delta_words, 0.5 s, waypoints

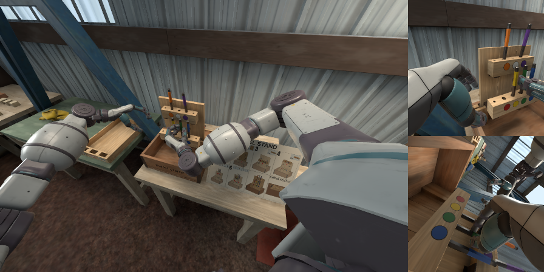R -127 488 558, 19 2 98, -98 -6 19, 11, tips 21 42 153, 29 72 155, 6 74 154. L -337 475 601, 63 77 5, -37 36 -86, 69, tips 21 -13 153, 30 -102 154, 6 -103 154. Base. Head -32 44. Camera 735, 0 69 72, 100 0 0

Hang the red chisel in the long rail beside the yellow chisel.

R right 0 open 11t500495500i500507500m500506500 L right 0 open 1t500500500i500500500m500499500 B500500500
